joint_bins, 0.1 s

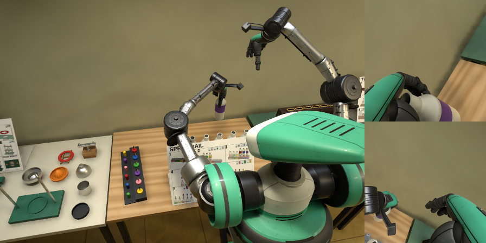R joints 137 17 -78 64 -94 106 -129, 497 -58 606, 0 0 -100, 100 -9 0, 96, tips 15 -12 123, 21 106 124, 4 106 125, -13 107 122, -28 104 102. L joints 106 21 -90 71 82 -63 27, 632 10 300, 0 1 -100, -90 44 0, 48, tips 15 -14 124, 24 -77 125, 6 -78 125, -10 -43 56, -22 -41 51. Torso joints 281. Base. Camera -334 378 1049, 74 -12 -66, -16 -99 0

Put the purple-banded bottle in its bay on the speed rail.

127 128 128 129 128 128 128 255 128 128 128 128 128 128 128 128 128 128 128 128 128 128 128 130 120 129 127 126 126 133 88 128 128 128 128 128 128 128 128 128 128 128 128 128 128 128 129 128 128 128
